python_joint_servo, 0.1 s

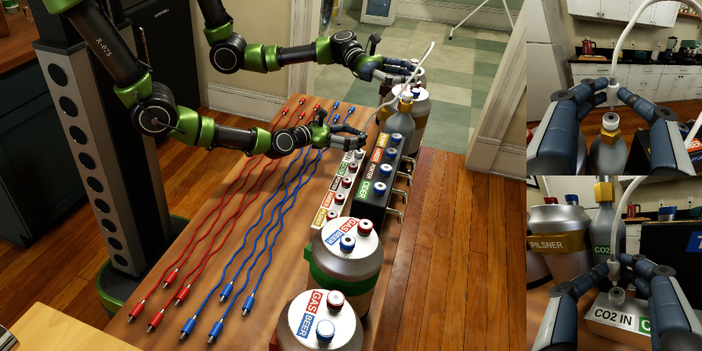R joints -38 15 55 135 -26 -50, 624 180 108, 96 28 0, 28 -96 4, 11, tips 0 -15 143, 12 14 146, -12 13 146. L joints 15 10 93 84 -68 13, 717 219 290, 98 -21 0, -21 -98 -2, 11, tips 0 12 142, 12 -16 147, -12 -16 147. Torso joints 676. Base. Camera 760 -804 747, -31 71 -63, 92 40 0
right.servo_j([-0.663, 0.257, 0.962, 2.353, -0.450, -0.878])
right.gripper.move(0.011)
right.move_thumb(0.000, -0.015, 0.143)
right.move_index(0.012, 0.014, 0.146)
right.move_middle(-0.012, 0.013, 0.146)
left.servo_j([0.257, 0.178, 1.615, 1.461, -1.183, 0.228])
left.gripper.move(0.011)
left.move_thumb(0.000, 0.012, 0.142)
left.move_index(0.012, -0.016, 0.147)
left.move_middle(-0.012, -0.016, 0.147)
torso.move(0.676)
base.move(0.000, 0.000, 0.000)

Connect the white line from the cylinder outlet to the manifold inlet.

right.servo_j([-0.662, 0.260, 0.945, 2.371, -0.460, -0.899])
right.gripper.move(0.000)
right.move_thumb(0.000, 0.004, 0.134)
right.move_index(0.012, -0.003, 0.139)
right.move_middle(-0.012, -0.002, 0.140)
left.servo_j([0.257, 0.172, 1.612, 1.458, -1.184, 0.212])
left.gripper.move(0.000)
left.move_thumb(0.000, -0.005, 0.134)
left.move_index(0.012, 0.002, 0.139)
left.move_middle(-0.012, 0.001, 0.141)
